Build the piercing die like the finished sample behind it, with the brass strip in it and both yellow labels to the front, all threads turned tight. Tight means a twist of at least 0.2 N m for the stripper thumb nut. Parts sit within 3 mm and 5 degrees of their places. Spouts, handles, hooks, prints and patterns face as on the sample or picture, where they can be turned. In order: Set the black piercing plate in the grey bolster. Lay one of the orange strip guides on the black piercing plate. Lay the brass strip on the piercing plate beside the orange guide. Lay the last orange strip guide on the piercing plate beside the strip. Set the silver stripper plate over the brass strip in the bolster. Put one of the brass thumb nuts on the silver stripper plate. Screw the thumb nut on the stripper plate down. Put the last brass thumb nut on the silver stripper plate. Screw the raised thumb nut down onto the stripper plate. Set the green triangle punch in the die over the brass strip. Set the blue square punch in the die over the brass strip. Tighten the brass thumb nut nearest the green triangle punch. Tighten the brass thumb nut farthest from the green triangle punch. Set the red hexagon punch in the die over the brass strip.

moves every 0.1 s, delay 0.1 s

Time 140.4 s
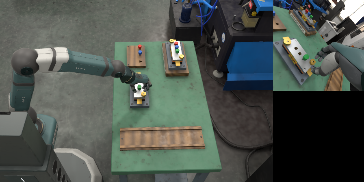C553 R507762454499600500595501531031t514523624i524570625m506570625e405673417

B516500500
B528500500
B539500500
B548500500
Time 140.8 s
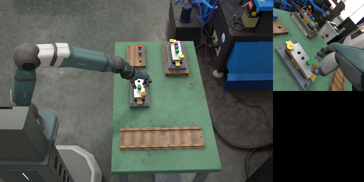C553 R507762462499600500595501531031t514523624i524570625m506570625e405673423

B556500500
B562500500
B567500500
B569500500
